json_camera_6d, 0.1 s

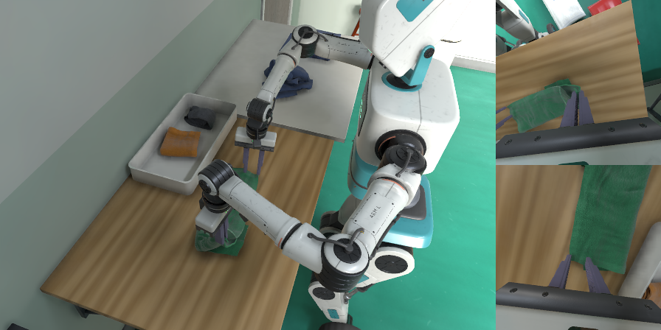R 15 15 1351, -7 70 71, -98 -17 7, 35. L -70 190 1012, -1 63 77, -48 67 -56, 4. Base. Camera 1788, 3 -71 -70
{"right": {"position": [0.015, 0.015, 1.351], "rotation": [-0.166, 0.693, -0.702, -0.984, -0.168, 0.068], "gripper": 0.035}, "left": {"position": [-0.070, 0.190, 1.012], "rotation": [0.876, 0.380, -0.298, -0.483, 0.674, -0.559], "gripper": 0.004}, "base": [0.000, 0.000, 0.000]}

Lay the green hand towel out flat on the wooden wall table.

{"right": {"position": [0.014, 0.031, 1.367], "rotation": [-0.187, 0.690, -0.700, -0.978, -0.201, 0.064], "gripper": 0.035}, "left": {"position": [-0.070, 0.190, 1.012], "rotation": [0.876, 0.380, -0.298, -0.483, 0.673, -0.561], "gripper": 0.000}, "base": [0.000, 0.000, 0.000]}
